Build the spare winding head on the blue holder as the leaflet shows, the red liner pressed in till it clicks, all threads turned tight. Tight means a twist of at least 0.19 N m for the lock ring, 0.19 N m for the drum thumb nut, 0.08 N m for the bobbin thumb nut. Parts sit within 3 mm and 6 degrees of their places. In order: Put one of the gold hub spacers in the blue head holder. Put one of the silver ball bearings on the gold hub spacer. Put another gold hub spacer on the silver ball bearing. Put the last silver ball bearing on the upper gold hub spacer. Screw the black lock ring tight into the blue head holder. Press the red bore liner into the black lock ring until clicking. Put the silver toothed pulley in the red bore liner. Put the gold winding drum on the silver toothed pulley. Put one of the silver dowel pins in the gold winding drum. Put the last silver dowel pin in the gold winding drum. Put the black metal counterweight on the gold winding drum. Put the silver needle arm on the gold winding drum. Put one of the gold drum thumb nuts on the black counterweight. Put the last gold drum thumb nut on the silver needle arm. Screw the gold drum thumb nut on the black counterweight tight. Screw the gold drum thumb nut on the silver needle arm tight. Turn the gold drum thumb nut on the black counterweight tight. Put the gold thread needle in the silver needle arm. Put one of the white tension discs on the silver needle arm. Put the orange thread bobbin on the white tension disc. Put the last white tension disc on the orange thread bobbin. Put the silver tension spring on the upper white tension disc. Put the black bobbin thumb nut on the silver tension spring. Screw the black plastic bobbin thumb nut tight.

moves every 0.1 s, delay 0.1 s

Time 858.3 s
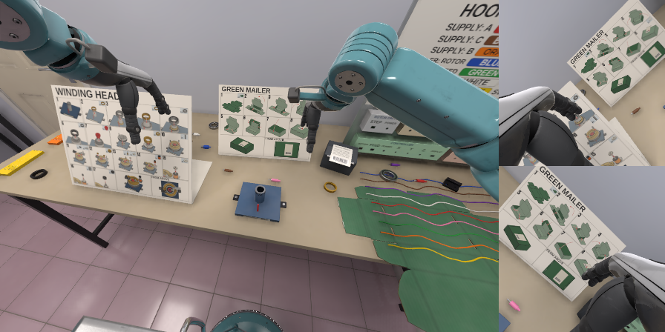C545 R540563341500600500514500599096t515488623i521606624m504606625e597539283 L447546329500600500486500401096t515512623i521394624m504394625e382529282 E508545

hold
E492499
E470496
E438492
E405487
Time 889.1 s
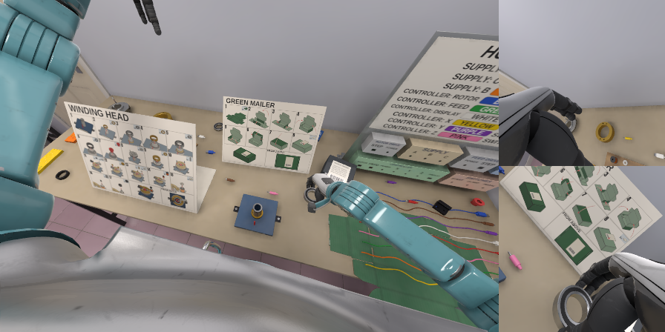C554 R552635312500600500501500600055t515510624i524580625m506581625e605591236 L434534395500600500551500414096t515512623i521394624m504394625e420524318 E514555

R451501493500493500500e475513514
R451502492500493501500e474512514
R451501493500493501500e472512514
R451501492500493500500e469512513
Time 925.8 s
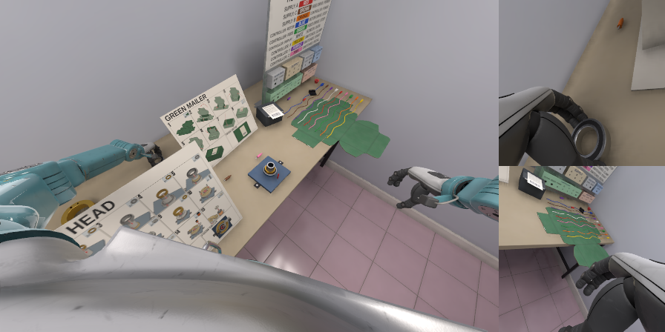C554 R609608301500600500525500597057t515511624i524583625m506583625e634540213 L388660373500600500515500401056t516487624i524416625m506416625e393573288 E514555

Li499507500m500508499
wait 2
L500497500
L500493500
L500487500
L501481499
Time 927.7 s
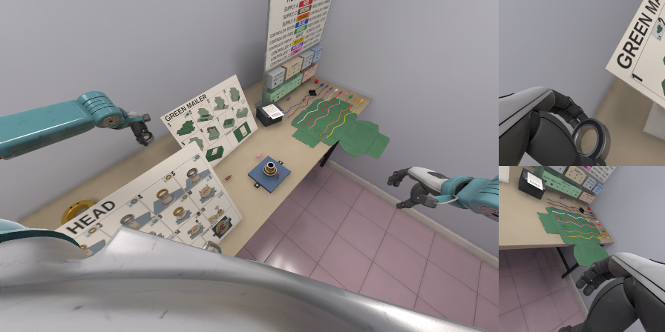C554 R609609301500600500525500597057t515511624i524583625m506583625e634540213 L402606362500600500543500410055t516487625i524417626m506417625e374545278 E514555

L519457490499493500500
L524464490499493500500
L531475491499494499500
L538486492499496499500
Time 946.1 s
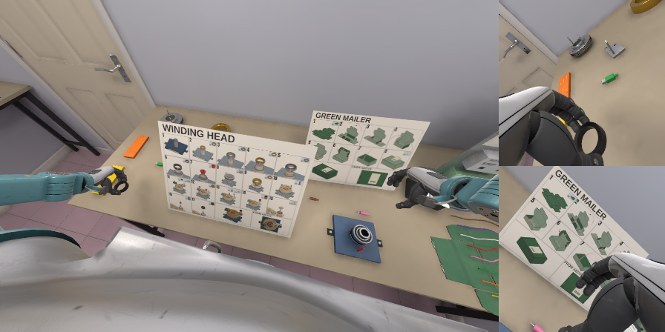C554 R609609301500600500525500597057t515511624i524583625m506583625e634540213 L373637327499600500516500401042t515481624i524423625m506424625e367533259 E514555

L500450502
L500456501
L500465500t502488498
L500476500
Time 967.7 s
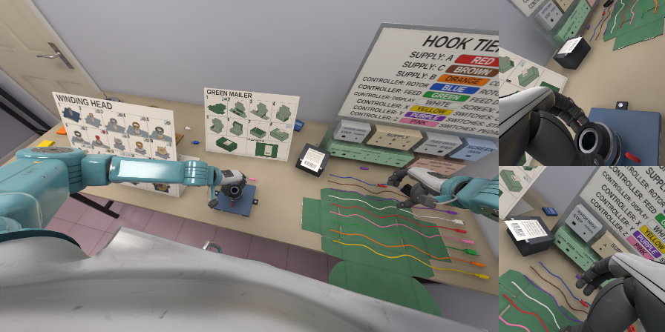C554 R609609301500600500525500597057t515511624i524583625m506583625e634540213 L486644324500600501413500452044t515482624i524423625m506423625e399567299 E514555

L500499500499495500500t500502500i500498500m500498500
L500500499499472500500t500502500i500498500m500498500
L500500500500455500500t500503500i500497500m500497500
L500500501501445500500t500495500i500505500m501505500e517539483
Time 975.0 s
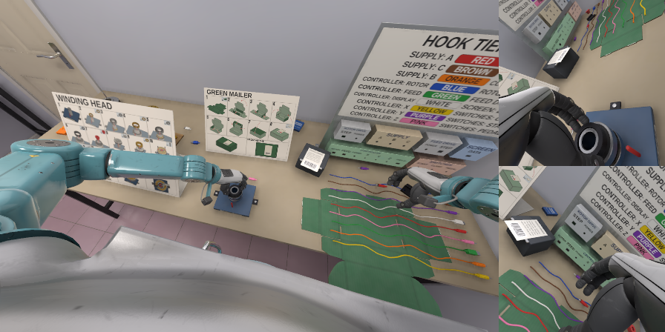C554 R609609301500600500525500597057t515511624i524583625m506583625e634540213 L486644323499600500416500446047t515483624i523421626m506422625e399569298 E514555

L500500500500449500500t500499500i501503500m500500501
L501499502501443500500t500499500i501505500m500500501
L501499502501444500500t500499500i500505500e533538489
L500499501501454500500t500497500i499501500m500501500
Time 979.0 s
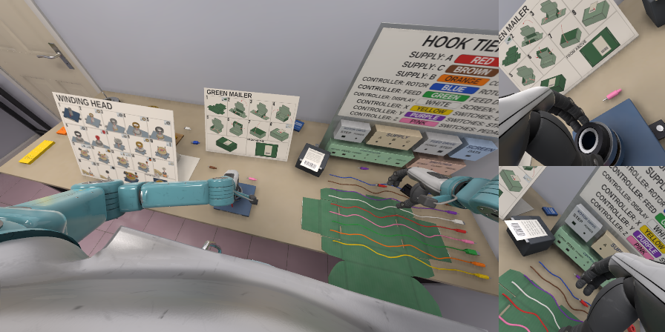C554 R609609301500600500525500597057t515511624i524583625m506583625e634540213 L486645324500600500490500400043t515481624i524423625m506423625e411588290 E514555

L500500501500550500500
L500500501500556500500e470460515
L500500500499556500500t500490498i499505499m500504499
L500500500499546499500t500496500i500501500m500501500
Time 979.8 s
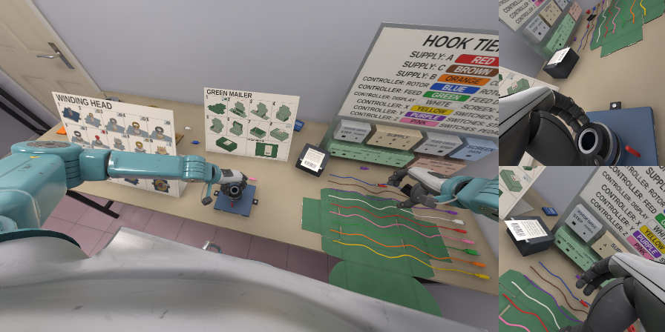C554 R609609301500600500525500597057t515511624i524583625m506583625e634540213 L486645323500600500416500446046t515483625i524422625m506422625e399570297 E514555

L500500501500449500500t500499500i500503500m500503500
L500499501501444500500t500499500i500505500m500505500
L500499501501444500500e533538488
L500499500501453500500t500497500i499500500m500501500
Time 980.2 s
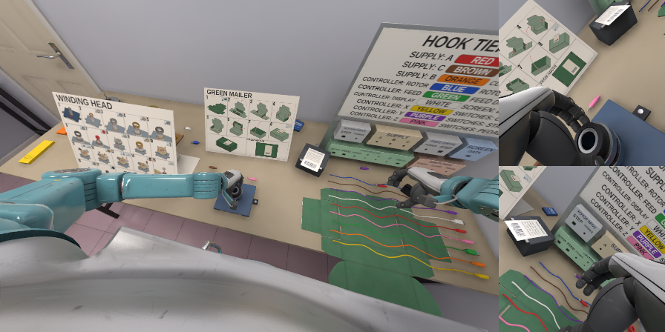C554 R609609301500600500525500597057t515511624i524583625m506583625e634540213 L486644324500600499475499403045t515484625i525424625m506424625e407585291 E514555

L500500500501466501500t500491498i499502499m500502499
L499500500501481501500t501486497i499504499m500504498
Lt502485497i499506499m500506498
hold
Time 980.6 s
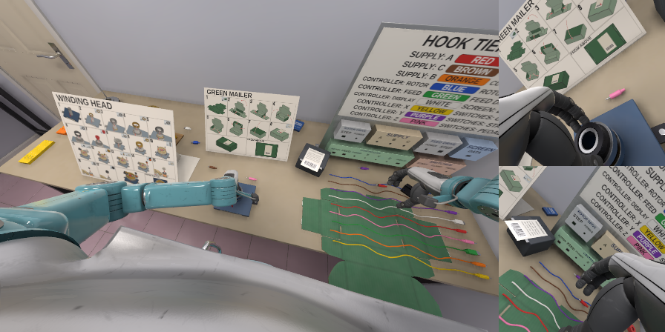C554 R609609301500600500525500597057t515511624i524583625m506583625e634540213 L486645324500600500507500400043t514481624i524424625m506424625e415591289 E514555

Li499506499m500506499
hold
L500499501500506500500
L500500501500517500500
L500500501500531500500e475478508
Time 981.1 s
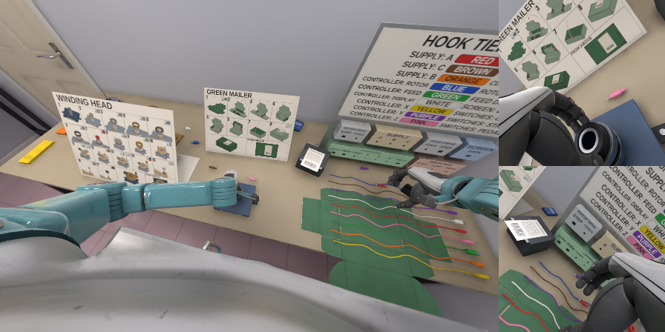C554 R609609301500600500525500597057t515511624i524583625m506583625e634540213 L486645324500600500501500400043t515482624i524424625m506424625e412589289 E514555

L501500500500545500500
L500500500499554500500
L500500499499558500500
L500500499499552499500t500493499i500503500m500503499e485461520
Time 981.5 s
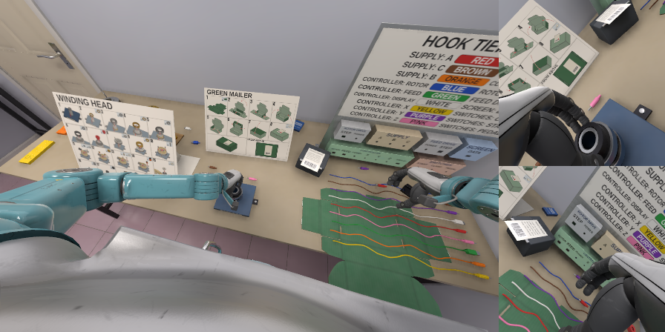C554 R609609301500600500525500597057t515511624i524583625m506583625e634540213 L486645324499600500440499420043t516482624i524424625m506424625e400575294 E514555

L500499499499540498500t500501500i500501500m500501500
Li500499500m500499500
L500500499500495500500t500502500i500499500m500499500
L500500499500472500500t500502500i500498500m500498500
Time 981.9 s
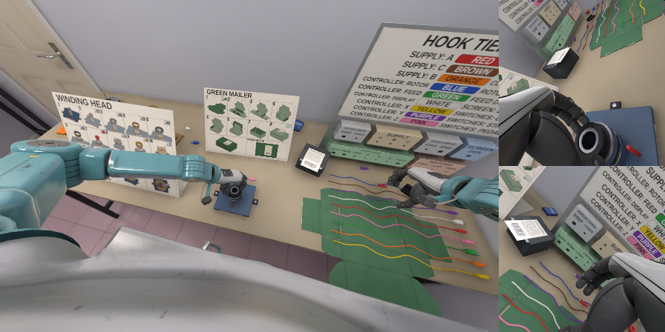C554 R609609301500600500525500597057t515511624i524583625m506583625e634540213 L486645324500600500411500454046t515483624i524423625m506423625e399568298 E514555

L500500500500455500500t500503500i500497500m500498500
L500500501500445500500t500495500i500505500m501500500e518538483
L500499501501442500500t500495500i500500501
L500498501502448500500m501500500
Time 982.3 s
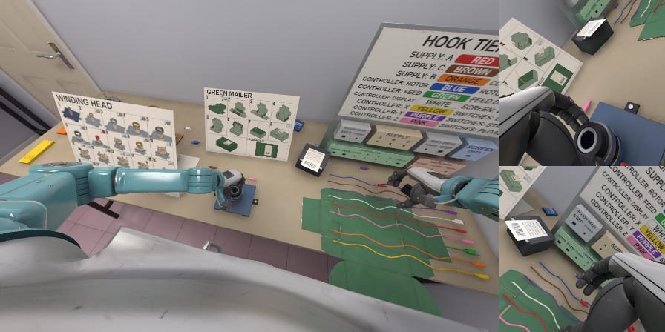C554 R609609301500600500525500597057t515511624i524583625m506583625e634540213 L486645323500600499456499410047t515483624i524422625m506421625e405583291 E514555

L500499501501459500500t500499500i499501500m500501500
Lt501494499i499505499m500503499
L500500501501504501500t501489499i499507499m499506499e498495503
L500500501501527501500t501486498i500507499
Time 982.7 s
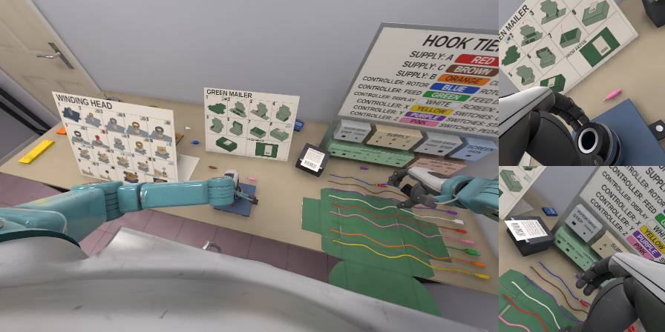C554 R609609301500600500525500597057t515511624i524583625m506583625e634540213 L486644324500600500499500400044t515482624i524423625m507423625e412589289 E514555

L500500501500545500500m500505499
L500500500500554500500i500507499
L500500500500557500500t501486498m500505499e474459517
L500500500499551499500t500493499i500503500m500502500
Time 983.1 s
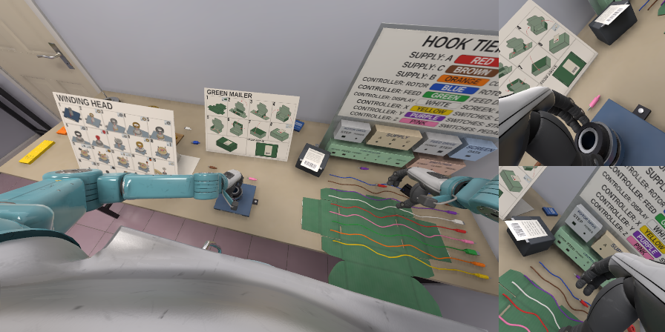C554 R609609301500600500525500597057t515511624i524583625m506583625e634540213 L486645324499600501439500421043t515481624i524423625m506424625e401575294 E514555

L500499500499540499500t501500500i499500500m499500500
L500499500500519499500t500501500i500499500m500499500
L500500500500494499500t500502500i500498500m500498500
L500500499499472500500t500502500i500498500m500498500
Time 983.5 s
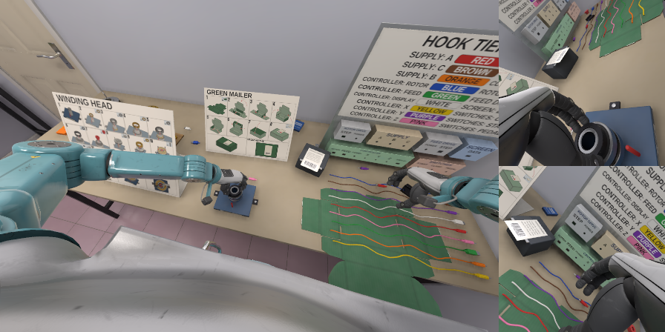C554 R609609301500600500525500597057t515511624i524583625m506583625e634540213 L486645324500600501411500454046t515483624i524422626m506423625e399569298 E514555

L500500500500455500500t500503500i500497500m500497500e508532482
L500500501501446500500t500499500i500505500m501500500
L500499502501442500500t500499500i500505500
L500499501501448500500t500499500i500505500m501500500
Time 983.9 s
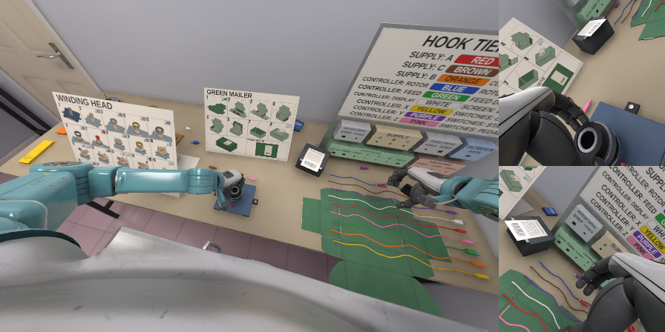C554 R609609301500600500525500597057t515511624i524583625m506583625e634540213 L486645324500600499456499410048t515484624i524422626m506420625e405583291 E514555

L500500500501459501500t500497500i500501500m500501500e532526494
Lt501492499i499503499m499503499
L500500500501505501500t501487498i499505499m499506499
L499500500500528500500t501487498i499506499
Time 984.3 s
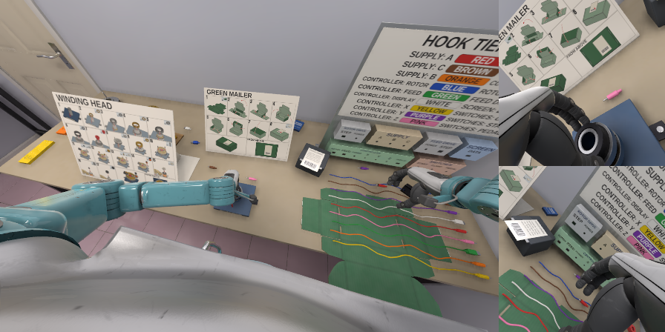C554 R609609301500600500525500597057t515511624i524583625m506583625e634540213 L486645324500600500500500400044t515482624i524424625m506422625e412589289 E514555

L499500501500545500500t500487498i500508499m500505499
L499500501500554500500e467462513
L500500500500558500500
L499500500499552499500t500494499i499504500m500502500
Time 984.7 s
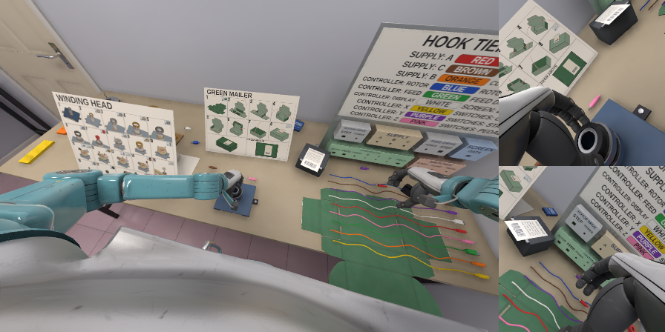C554 R609609301500600500525500597057t515511624i524583625m506583625e634540213 L486645324499600500439500421042t515481624i524424625m506424624e400575294 E514555

L499499500499540499500t501500500i499500500m499500500
L500499500500519499500t501501500i499499500m500499500
L500500500500495499500t500502500i500498500m500498500
L500500500500472500500t499502500i500498500m501498500e501519487
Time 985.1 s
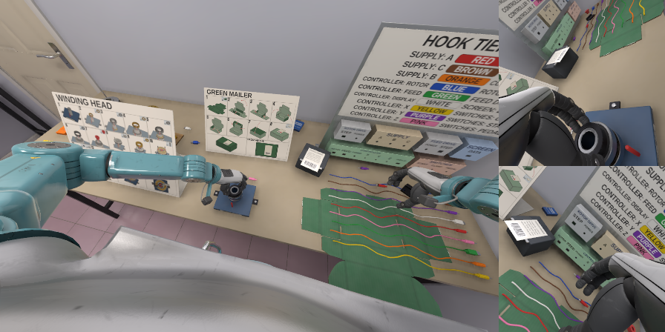C554 R609609301500600500525500597057t515511624i524583625m506583625e634540213 L486645323500600500411500454045t516483624i524423626m506423625e399569297 E514555

L500500500500455500500t500503500i500497500m500497500
L501499501501446500500t499495500i500501500m500504501
L501499501501443500500t499495500i500501500e529540485
L500499501501448500500i500501500
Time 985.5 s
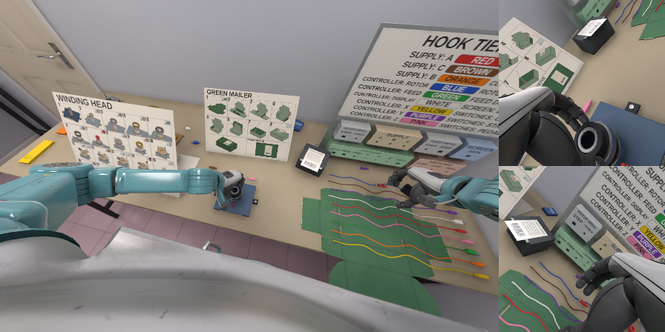C554 R609609301500600500525500597057t515511624i524583625m506583625e634540213 L486645324500600500457499410047t515483624i524421626m506422625e406583291 E514555

L500499501501459500500t501498500i500501500m500501500
Lt502493499i500503500m500502499
L501500500500505501500t503487498i500506499m500504498
L501500501500528500500t503486497i499506499m500506498e479481508
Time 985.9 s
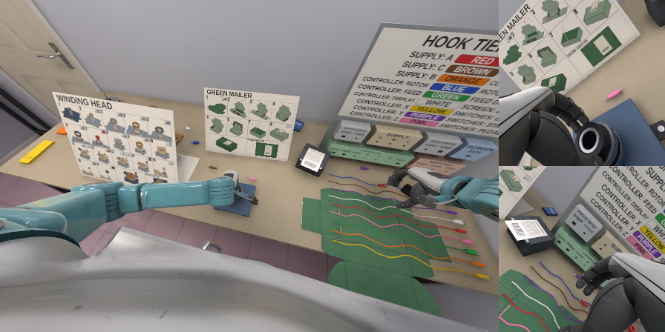C554 R609609301500600500525500597057t515511624i524583625m506583625e634540213 L486645324500600500500500400044t514482624i524423626m506424626e412589288 E514555

L501500501500545500500t502485497i499507499m500506498
L500500500500554500500
L500500500500558500500t498486498e474459517
L500500500500552499500t497493499i500503499m501503499
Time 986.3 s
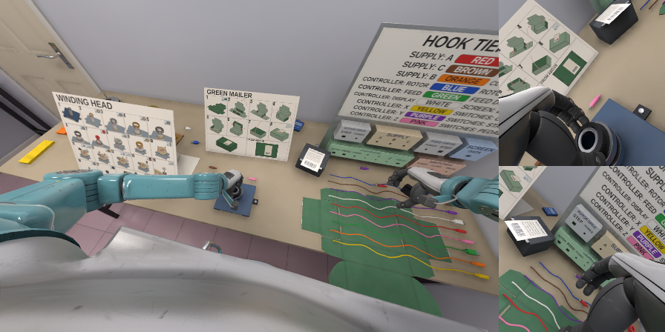C554 R609609301500600500525500597057t515511624i524583625m506583625e634540213 L486645324499600500440499420042t520480624i523423625m505424625e400575294 E514555

L499499501500541499500t498501500i501500500m500501500
L499499502500520499500t497502500i500498500m501500500
L499499501499495499500t498502500i500498500m500499500
L500500500499472500500t498502500i499497500m500498500
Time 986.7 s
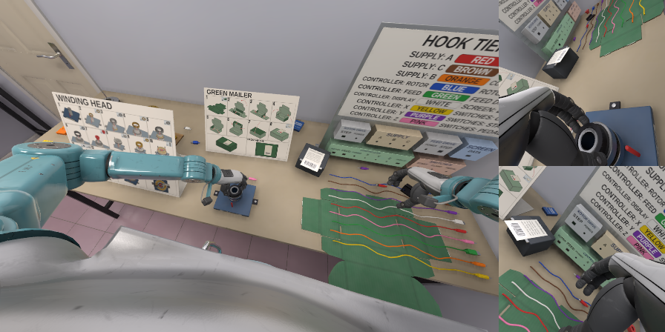C554 R609609301500600500525500597057t515511624i524583625m506583625e634540213 L486645324500600501411500454045t520483624i524422625m506423625e399569297 E514555

L500501500500455500500t499503500i500497500m500497500e508532482
L500500500501446500500t497495500i500505500m501500500
L501499501501443500500t497495500i501505500m501500500
L501499500501449500500i500505500m501500500
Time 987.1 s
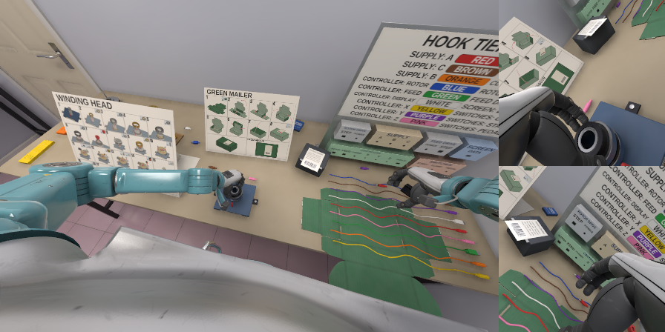C554 R609609301500600500525500597057t515511624i524583625m506583625e634540213 L486645324500600500457500410046t517483624i524422625m506421625e405583290 E514555

L501499500501459500500t500497500i499500500m500501500e532525493
L500500500t503492499i499502500m500503500
L500500500500505501500t503487498i499505499m500506499
L500501501500529501500t503486497
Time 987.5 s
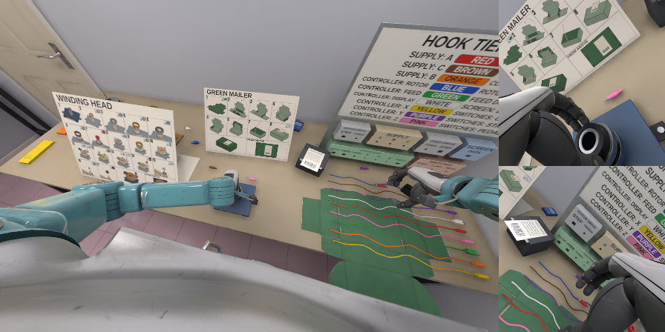C554 R609609301500600500525500597057t515511624i524583625m506583625e634540213 L486645324500600500501500400044t515482625i523423625m507423625e412589289 E514555

L500501501500546500500t502486497i500508499m500505499
L500500500500554500500e467462513
L499500500500557500500t496487498m500505499
L498500501500552500500t496494499i499502499m500503499
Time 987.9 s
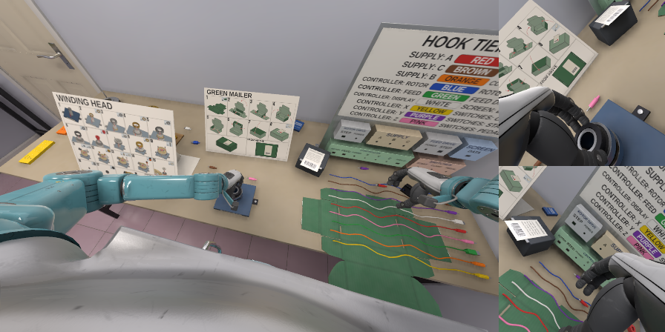C554 R609609301500600500525500597057t515511624i524583625m506583625e634540213 L486645323499600500440500420040t523479624i524425625m506423625e401576294 E514555

L496500503500541499500t497502501i500498500m500501500
L497499503500520499500t497503500i500497500m500499500
L498499503500495500500t497503500i500498500
L500500500499473500500t498502500i500498500m500498500
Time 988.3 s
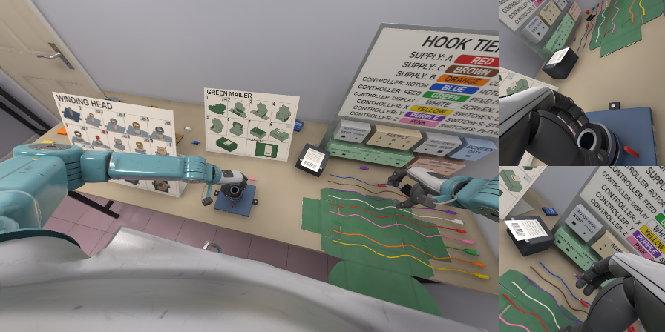C554 R609609301500600500525500597057t515511624i524583625m506583625e634540213 L486645324500600501411500454045t522482624i524422625m506422625e399569297 E514555

L501500499500456500500t499503500i500497500m500497500e508532482
L501500500501446500500t494500500i500500501m500505500
L501499501501442500500t494500500i500500501m500505500
L500499501501448500500t495500500e534534489
